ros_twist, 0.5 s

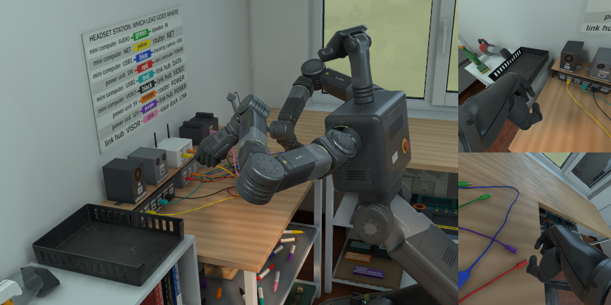R 369 -170 51, 6 -1 -100, -21 -98 0, 7, tips 18 31 106, 18 62 108, 6 43 74, -10 40 66, -21 39 60. L 401 336 268, 35 -22 -91, -53 -85 0, 7, tips 17 -31 107, 18 -62 108, 6 -43 74, -10 -40 66, -22 -39 60. Base. Camera -467 1540 907, 51 -77 -38, -84 -53 -6

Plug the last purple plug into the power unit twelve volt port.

right_twist: {linear: {x: 0.085, y: -0.013, z: -0.041}, angular: {x: 0.00, y: 0.00, z: 0.00}}
right_gripper: {position: 0.006}
right_thumb: {thumb_x: 0.000, thumb_y: 0.000, thumb_z: 0.000}
right_index: {index_x: 0.000, index_y: 0.000, index_z: 0.000}
right_middle: {middle_x: 0.000, middle_y: 0.000, middle_z: 0.000}
right_ring: {ring_x: 0.000, ring_y: 0.000, ring_z: 0.000}
right_little: {little_x: 0.000, little_y: 0.000, little_z: 0.000}
left_twist: {linear: {x: 0.000, y: 0.000, z: 0.000}, angular: {x: 0.00, y: 0.00, z: 0.00}}
left_gripper: {position: 0.006}
left_thumb: {thumb_x: 0.000, thumb_y: 0.000, thumb_z: 0.000}
left_index: {index_x: 0.000, index_y: 0.000, index_z: 0.000}
left_middle: {middle_x: 0.000, middle_y: 0.000, middle_z: 0.000}
left_ring: {ring_x: 0.000, ring_y: 0.000, ring_z: 0.000}
left_little: {little_x: 0.000, little_y: 0.000, little_z: 0.000}
cmd_vel: {linear: {x: 0.000, y: 0.000}, angular: {z: 0.000}}
